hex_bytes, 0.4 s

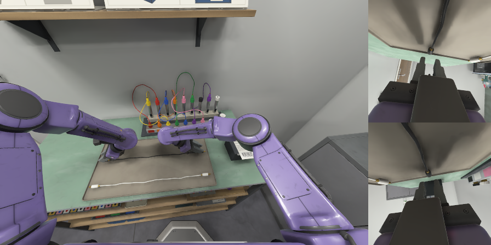R 84 570 359, 76 64 7, -9 0 100, 23. L -409 570 309, -77 64 -8, 11 0 -99, 24. Base. Head 0 46. Camera 620, 0 72 70, 100 0 0

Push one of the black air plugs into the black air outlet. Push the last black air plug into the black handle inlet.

8B380A8BC800800800C118B77ED8AB7EC80181ABFF800800800800800
